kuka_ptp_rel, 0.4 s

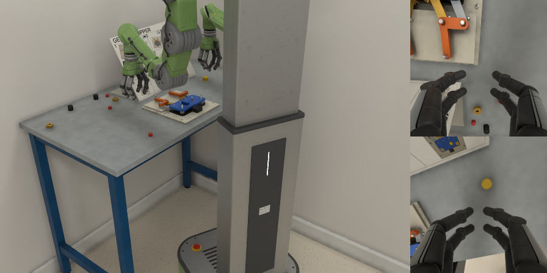R joints -6 0 57 41 139 121 -137, 549 -148 92, 0 1 -100, 20 -98 -1, 16, tips 19 -16 147, 18 16 146, -18 16 146, -18 -16 147. L joints 10 -1 15 98 124 145 51, 449 255 73, 2 -3 -100, -47 88 -4, 46, tips 19 32 146, 18 -31 146, -18 -31 146, -18 31 146. Torso joints 830. Base. Camera -1185 741 776, 79 -39 -48, -45 -89 -1

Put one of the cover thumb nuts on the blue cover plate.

L: PTP_REL {A1 5.86, A2 20.36, A3 -6.91, A4 -20.25, A5 7.56, A6 -11.76, A7 4.69}
L: GRIP(46.6)
